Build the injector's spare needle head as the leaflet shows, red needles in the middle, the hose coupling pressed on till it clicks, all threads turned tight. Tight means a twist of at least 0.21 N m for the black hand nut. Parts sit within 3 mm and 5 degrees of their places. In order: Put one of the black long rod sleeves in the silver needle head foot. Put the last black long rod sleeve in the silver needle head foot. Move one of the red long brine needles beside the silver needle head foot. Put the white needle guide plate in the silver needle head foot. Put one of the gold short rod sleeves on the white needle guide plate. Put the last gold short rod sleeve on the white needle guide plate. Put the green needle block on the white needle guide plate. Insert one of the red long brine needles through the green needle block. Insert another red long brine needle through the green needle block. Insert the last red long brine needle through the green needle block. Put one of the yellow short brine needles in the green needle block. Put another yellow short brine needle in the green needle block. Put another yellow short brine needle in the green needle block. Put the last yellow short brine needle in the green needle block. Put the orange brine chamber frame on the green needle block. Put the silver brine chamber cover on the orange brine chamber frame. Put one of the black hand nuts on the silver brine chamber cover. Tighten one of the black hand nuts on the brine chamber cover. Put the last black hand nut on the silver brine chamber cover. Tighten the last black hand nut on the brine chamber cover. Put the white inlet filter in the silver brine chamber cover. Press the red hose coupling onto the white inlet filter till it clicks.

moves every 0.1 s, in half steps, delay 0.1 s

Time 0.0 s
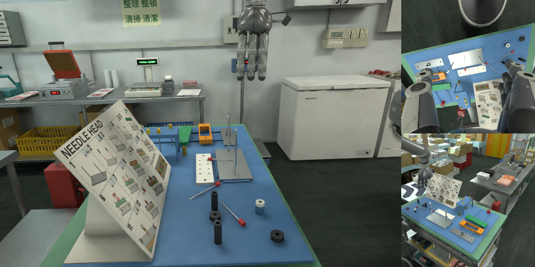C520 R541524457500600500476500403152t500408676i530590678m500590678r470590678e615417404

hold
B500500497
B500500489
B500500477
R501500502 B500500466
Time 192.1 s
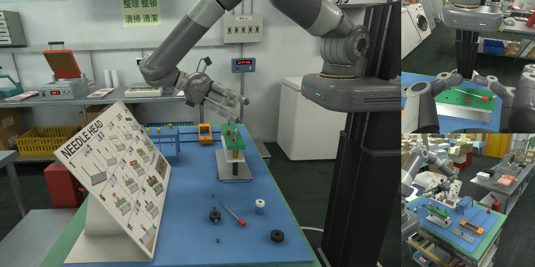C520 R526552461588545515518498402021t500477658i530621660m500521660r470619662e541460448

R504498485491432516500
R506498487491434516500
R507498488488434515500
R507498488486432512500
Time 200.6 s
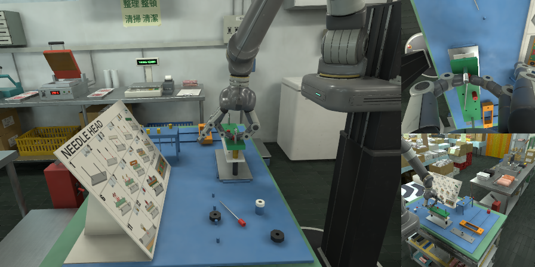C520 R525577445493600501401492514006t500483657i530606671m500512659r470602673e584426443

R501440502i500496502r500495502
R501434502499506498500i500496502r500497501
R498448501499516498500i500496502r500497501
R499468503501524497500
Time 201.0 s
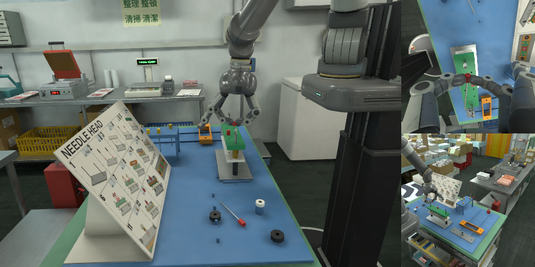C520 R525564445493600501402493518006t500483657i530601674m500512659r470597675e593420448

R499484503501530497500i500497501m500494498r500497501
R501492504499534498500
R502496506498538497500i500497501
R502496506498538497500
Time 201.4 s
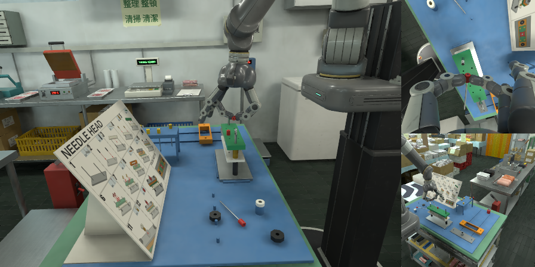C520 R525561446494600501409494541006t500483657i530597675m500512660r470594676e596419449

R501496504499536498500
R501496504501536497500
R501496504499536498500
R501496504499536498500
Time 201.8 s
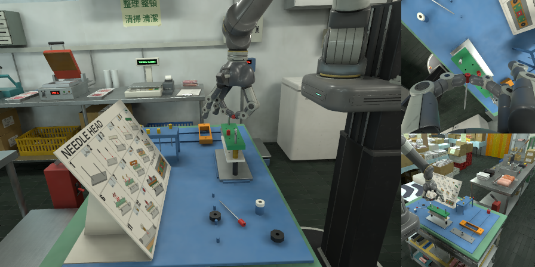C520 R525560447497600502424496565006t500483657i530596676m500512660r470594676e596420447

R502496506498536497500
R501496504498536497500
R501496504499536498500e503504486
R502496503499536498500
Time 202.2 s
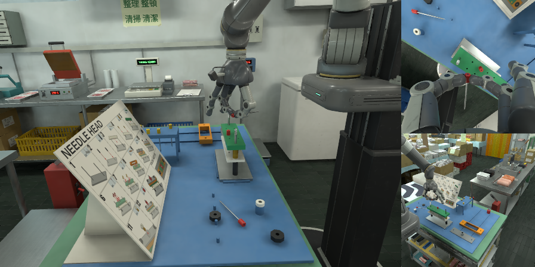C520 R525559448499600501445499584006t500483657i530596676m500512660r470594676e596420446

R503496505499536498500
R502496506500538500500
R502496506500538500500
R502496506500536500500
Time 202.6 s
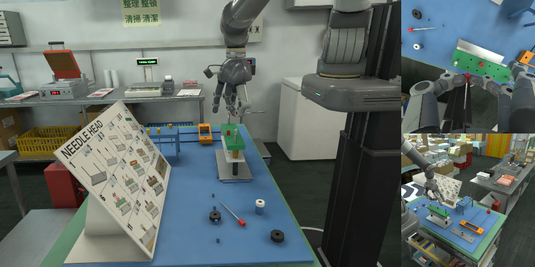C520 R526558449500600501472499596006t500483657i530596676m500512660r470594676e597421444

R501496504500536500500
R501494504500536500500
R501494504500536500500
R502496506500536500500
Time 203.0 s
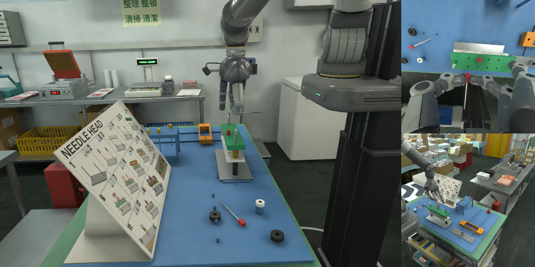C520 R526557450500600500499500600006t500483657i530596676m500512660r470594676e598421442

R502496506500536500500
R502496503500536500500
R502496503500536500500
R502496506500536500500
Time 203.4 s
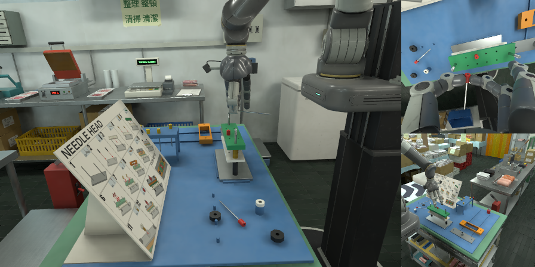C520 R526556451500600500528500596006t500483657i530596676m500512660r470594676e600421441

R502496506503536501500
R501496504504534502500e512508475
R502496503509528506500
R504496502516524509500
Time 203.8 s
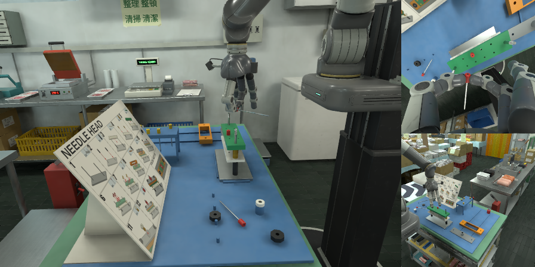C520 R527555453499600503552498585006t500483657i530596676m500512660r470594676e602422437

R504494502523520513500
R504494502528516517500
R506496501529514519500
R503496501529514519500
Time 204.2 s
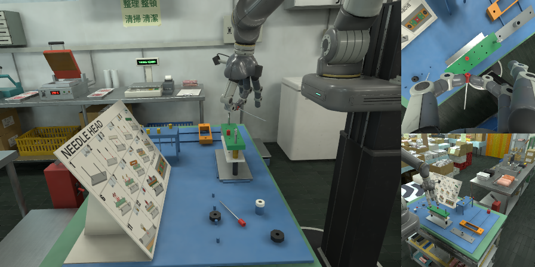C520 R527554454490597521565491576006t500483657i530596676m500512660r470594676e611427426

R502496503531514518500
R502496503531514518500
R504496502531514518500
R504496502531514518500
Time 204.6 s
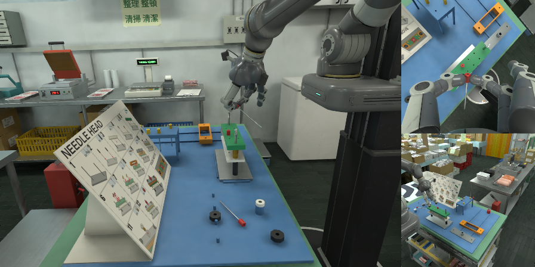C520 R528553455480588544574484565006t500483657i530596676m500512660r470594676e624442407

R501496502530514516500
R501498502530514516500
R502498503531514518500
R502498503531514518500e526588463
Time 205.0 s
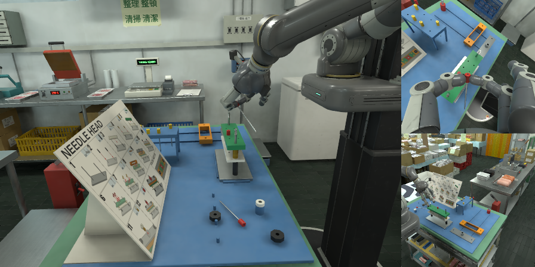C520 R528551455476572565583481552006t500483657i530596676m500512660r470594676e634463393

R502498503530514516500e510562476
R501498504528514517500e507562478
R501498504529514519500e503570479
R502498503531514518500
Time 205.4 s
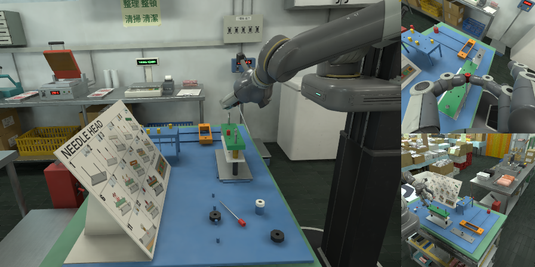C520 R529550457475553581591483539006t500483657i530596676m500512660r470594676e638479387

R501498504530514516500e503604479
R501500504528514517500
R502498506528514517500
R501498504528514517500
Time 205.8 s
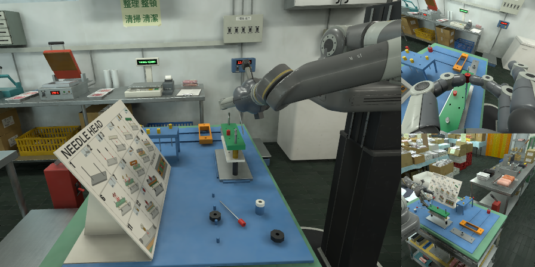C520 R529549457479530593596488526006t500483657i530596676m500512660r470594676e638500383

R501500504527514515500
R499500506526512514500
R499498506522510512500
R501498504517508511500
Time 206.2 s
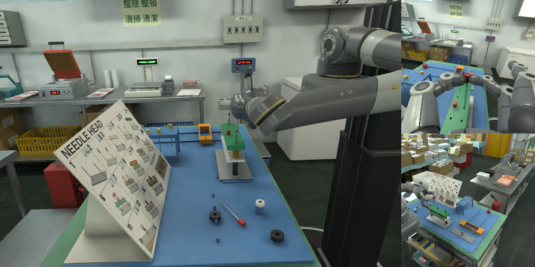C520 R529549459486508599599496515006t500483657i530596676m500512660r470594676e635518382

R499498503509504506500
R501500502503502501500
hold
hold
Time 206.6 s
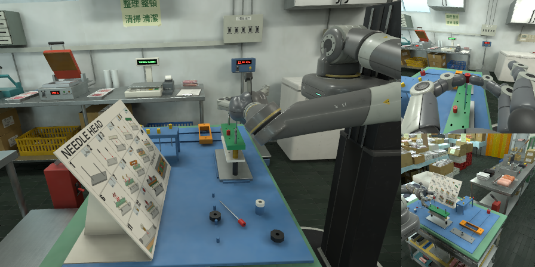C520 R529548459489502599599498511006t500483657i530596676m500512660r470594676e633524382

R498500501501502502500
R498500501504502502500
R500500500504502502500
hold
